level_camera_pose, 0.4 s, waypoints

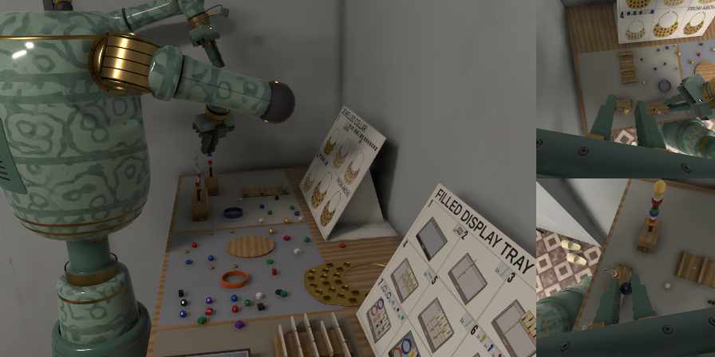R -191 405 1479, -29 86 41, 80 -1 60, 15. L -160 183 1643, 38 92 -10, -24 0 -97, 26. Base. Camera 591, -1 32 95, 100 4 0
R452601620471586541580499560015 L460546661538592490476500403026 B500500500

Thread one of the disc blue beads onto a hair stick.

R446597618468587539577500564013
